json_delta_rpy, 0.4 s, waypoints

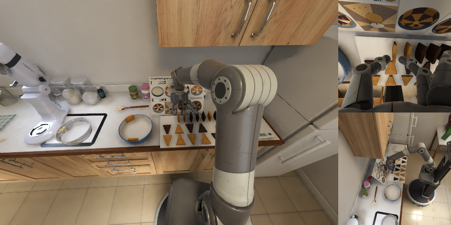R 582 205 101, 1 -5 -100, 24 -97 5, 21, tips 0 -23 176, 30 122 159, 0 21 178, -30 122 159. Base. Head 11 47. Camera 18 171 695, 67 13 -73, 18 -98 0

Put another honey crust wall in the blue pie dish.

{"arm": {"position": {"x": -0.9, "y": 1.5, "z": -32.4}, "rotation": {"roll": 0.0, "pitch": 0.0, "yaw": 0.1}, "thumb": {"thumb_x": 0.0, "thumb_y": 0.1, "thumb_z": 0.1}, "index": {"index_x": 0.0, "index_y": 3.0, "index_z": -2.9}, "middle": {"middle_x": 0.0, "middle_y": 0.6, "middle_z": 0.0}, "ring": {"ring_x": 0.0, "ring_y": 3.3, "ring_z": -3.3}}, "head": {"pan": -0.1, "tilt": 0.0}}
